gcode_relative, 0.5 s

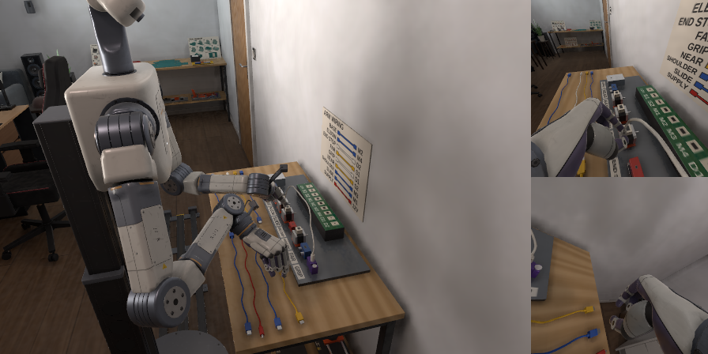R 379 -232 153, 10 -28 -95, 76 -59 26, 8, tips 15 30 124, 15 64 125, 6 43 74, -10 40 66, -21 39 60. L 505 159 125, 57 4 -82, 7 -100 1, 1, tips 15 -36 124, 16 -59 126, 7 -45 64, -11 -43 57, -22 -41 51. Base. Camera 205 -935 850, 18 86 -48, 97 -23 -4

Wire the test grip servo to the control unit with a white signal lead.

T1 G91 G1 X0.0 Y0.0 Z0.0 A0.0 B0.0 C0.0 S8.3
T2 G91 G1 X0.0 Y0.0 Z0.0 A0.0 B0.0 C0.0 S0.0
M100 (base) 0.0 -57.1 0.0
